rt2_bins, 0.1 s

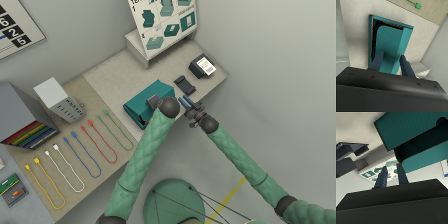R 678 -208 120, 95 24 -19, -20 95 23, 26. L 678 -19 164, 43 14 -89, 85 27 45, 45. Base. Camera 411 126 956, 25 -25 -93, -40 -90 14

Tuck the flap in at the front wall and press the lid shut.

0 132 113 128 145 140 124 195 127 127 121 131 116 127 152 128 128 128
